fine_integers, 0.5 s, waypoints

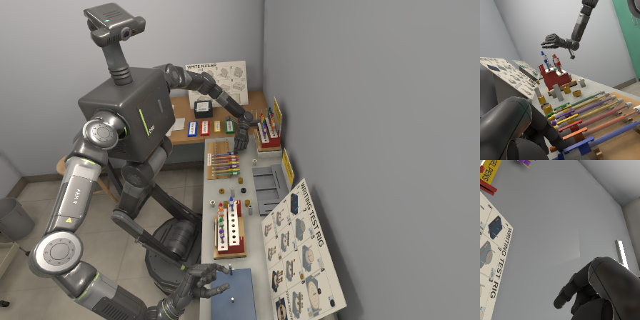R 458 -429 235, 97 21 16, -26 87 42, 9, tips 15 30 124, 16 64 125, 6 44 74, -10 41 66, -21 39 60. L 267 322 25, -16 -58 -80, -28 81 -52, 3, tips 15 -33 124, 16 -58 126, 6 -43 73, -10 -40 65, -21 -39 59. Base. Camera 599 -689 928, -21 71 -67, 97 25 -4
45757,-42941,23498,1625,14202,5360,941,1517,2966,12443,1563,6437,12532,628,4377,7384,-979,4050,6567,-2099,3873,5980,26687,32240,2476,3295,-27526,8487,311,1541,-3271,12402,1579,-5819,12557,615,-4344,7329,-1004,-4023,6520,-2111,-3909,5872,0,0,0

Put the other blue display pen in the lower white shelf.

45758,-42936,23508,1628,14199,5362,956,1487,2966,12446,1509,6458,12517,608,4394,7348,-984,4057,6552,-2075,3864,5987,26445,32140,4239,2518,-27820,6954,144,1552,-3428,12355,1583,-5733,12592,613,-4329,7298,-1006,-4027,6440,-2070,-3909,5840,-15,-7,-1
